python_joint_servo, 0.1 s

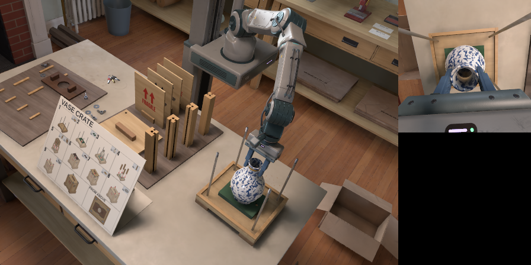R joints 33 59 -30 63 21 55 31, 502 -536 213, -1 -21 -98, -100 0 1, 48. Torso joints 608. Base. Camera 752 -1312 1095, -38 61 -70, 77 63 13
arm.servo_j([0.580, 1.023, -0.527, 1.097, 0.371, 0.959, 0.539])
arm.gripper.move(0.048)
torso.move(0.608)
base.move(0.000, 0.000, 0.000)

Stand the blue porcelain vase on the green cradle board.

arm.servo_j([0.582, 1.028, -0.526, 1.094, 0.371, 0.958, 0.540])
arm.gripper.move(0.070)
